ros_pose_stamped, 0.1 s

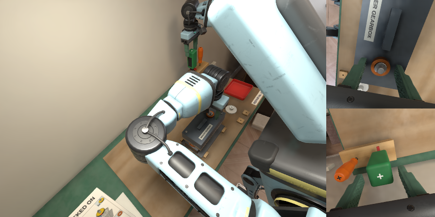R 656 -299 236, 0 1 -100, 0 100 1, 64. L 380 -48 146, 0 0 -100, 100 0 0, 53. Base. Camera 209 320 706, 51 -37 -78, -74 -65 -17
right_pose: {position: {x: 0.6560, y: -0.2995, z: 0.2356}, orientation: {x: -0.001, y: -1.000, z: -0.003, w: 0.001}}
right_gripper: {position: 0.0642}
left_pose: {position: {x: 0.3804, y: -0.0478, z: 0.1457}, orientation: {x: 0.707, y: 0.707, z: 0.001, w: 0.002}}
left_gripper: {position: 0.0532}
base: {forward: 0.0000, left: 0.0000, turn_left: 0.000}

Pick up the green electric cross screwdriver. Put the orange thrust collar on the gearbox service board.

right_pose: {position: {x: 0.6560, y: -0.2994, z: 0.2020}, orientation: {x: -0.001, y: -1.000, z: -0.003, w: 0.000}}
left_pose: {position: {x: 0.3802, y: -0.0476, z: 0.1460}, orientation: {x: 0.708, y: 0.707, z: 0.001, w: 0.002}}
base: {forward: -0.0001, left: -0.0001, turn_left: 0.000}
